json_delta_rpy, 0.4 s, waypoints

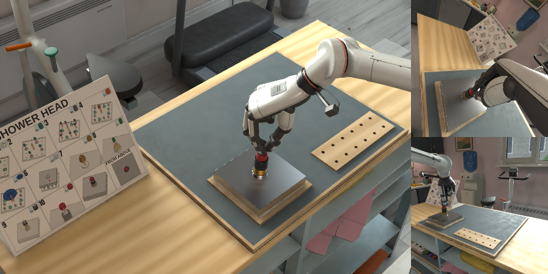R 534 154 1011, 2 1 -100, 71 70 2, 0, tips 22 60 175, 34 75 178, 9 73 177, -14 57 88, -30 57 79. Base. Camera -119 938 2008, 54 -48 -69, -67 -75 0

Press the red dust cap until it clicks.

{"arm": {"position": {"x": -0.2, "y": -0.3, "z": 14.3}, "rotation": {"roll": -1.1, "pitch": 1.1, "yaw": 0.2}, "thumb": {"thumb_x": -0.9, "thumb_y": 0.5, "thumb_z": 0.0}, "index": {"index_x": -0.3, "index_y": -3.7, "index_z": -0.8}, "middle": {"middle_x": -0.5, "middle_y": -1.5, "middle_z": 0.0}, "ring": {"ring_x": 0.1, "ring_y": 1.5, "ring_z": -2.2}, "little": {"little_x": -0.1, "little_y": 0.1, "little_z": -2.0}}, "base": {"forward": -0.1, "left": -0.1, "turn_left": 0.0}}
